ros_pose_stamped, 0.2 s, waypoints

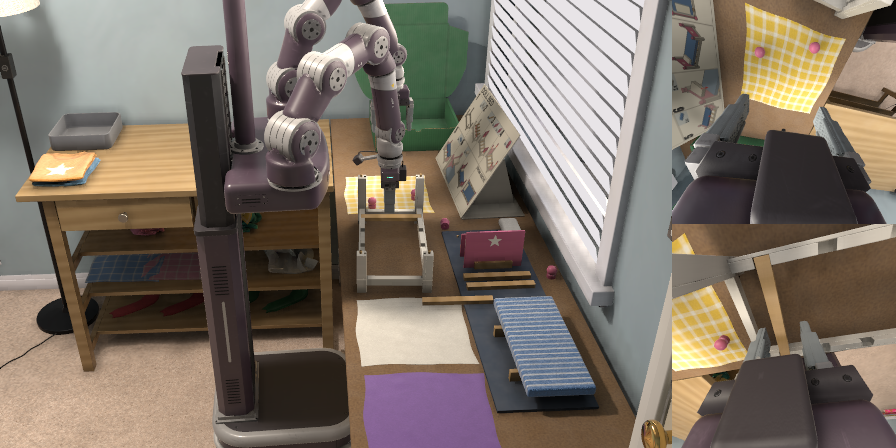R 324 54 859, 1 1 -100, -11 -99 -1, 45. L 362 287 993, 0 -1 -100, -100 -1 0, 94. Base. Camera 50 -1794 1876, 6 86 -50, 100 -8 -2
right_pose: {position: {x: 0.3244, y: 0.0537, z: 0.8589}, orientation: {x: -0.998, y: 0.056, z: -0.003, w: 0.006}}
right_gripper: {position: 0.0449}
left_pose: {position: {x: 0.3618, y: 0.2868, z: 0.9930}, orientation: {x: 0.711, y: -0.703, z: 0.001, w: 0.004}}
left_gripper: {position: 0.0940}
base: {forward: 0.0000, left: 0.0000, turn_left: 0.000}

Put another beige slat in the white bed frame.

right_pose: {position: {x: 0.3186, y: 0.0319, z: 0.8791}, orientation: {x: -0.999, y: 0.052, z: -0.002, w: 0.001}}
right_gripper: {position: 0.0489}
left_pose: {position: {x: 0.3620, y: 0.2864, z: 0.9932}, orientation: {x: 0.711, y: -0.703, z: 0.001, w: 0.003}}
base: {forward: -0.0004, left: 0.0000, turn_left: 0.000}
